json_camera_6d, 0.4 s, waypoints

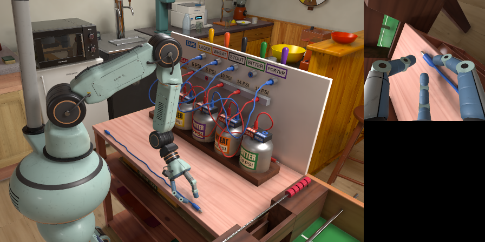R 39 283 1162, 47 85 -22, -42 44 79, 35, tips 0 -26 147, 22 13 146, -22 13 146. Base. Camera 844, 3 -88 -47
{"arm": {"position": [0.039, 0.283, 1.162], "rotation": [-0.772, 0.285, -0.569, -0.424, 0.436, 0.794], "gripper": 0.035, "thumb": [0.000, -0.026, 0.147], "index": [0.022, 0.013, 0.146], "middle": [-0.022, 0.013, 0.146]}, "base": [0.000, 0.000, 0.000]}

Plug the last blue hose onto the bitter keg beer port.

{"arm": {"position": [0.043, 0.292, 1.159], "rotation": [-0.765, 0.289, -0.576, -0.430, 0.437, 0.790], "gripper": 0.026, "thumb": [0.000, -0.021, 0.147], "index": [0.018, 0.010, 0.146], "middle": [-0.018, 0.011, 0.146]}, "base": [0.000, 0.000, 0.000]}
